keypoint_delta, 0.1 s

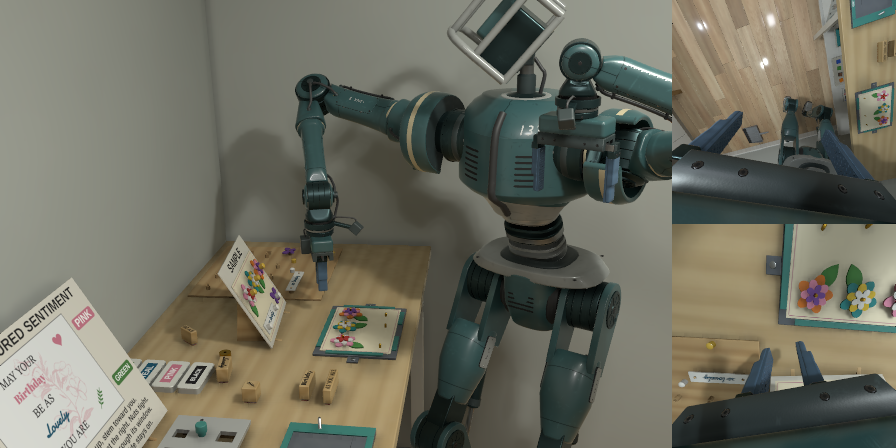R -62 720 1682, -1 100 1, 13 1 -99, 33. L 373 383 1243, 0 100 0, -76 0 65, 110. Base. Camera 790, -1 33 95, 100 4 0

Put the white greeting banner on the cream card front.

R489500512509500502491500501 L500500500 B500500500
